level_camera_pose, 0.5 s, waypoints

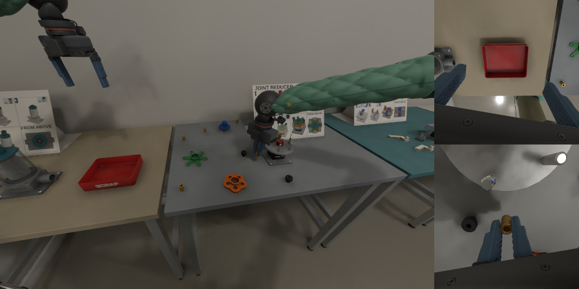R 174 383 486, 0 100 0, 59 0 -81, 15. L -419 109 494, -1 100 0, 100 1 -8, 110. Base. Camera 452, 0 58 81, 100 0 0
R544596372500600500559500419015 L395527374499600500600501492110 B500500500

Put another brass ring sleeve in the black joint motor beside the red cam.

R553576383500600500559500419000
